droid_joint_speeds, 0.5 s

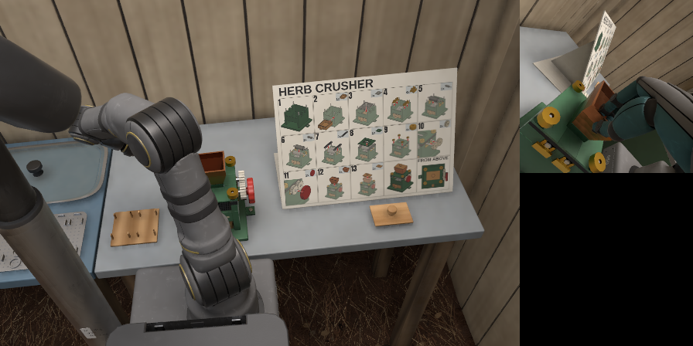R joints -24 12 18 113 -42 98 139, 350 74 185, -4 -31 -95, 6 -95 31, 1, tips 12 31 105, 18 45 106, 2 46 105. Torso joints 530. Base. Camera -373 -85 956, 66 0 -75, -6 -100 -5

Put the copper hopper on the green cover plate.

[0.00, 0.00, 0.00, 0.00, 0.00, -0.01, 0.00, 0.55, 0.002, -0.040, 0.001, 0.000, 0.043, -0.001, 0.002, 0.039, 0.001, 0.000, 0.000, 0.000, 0.000]
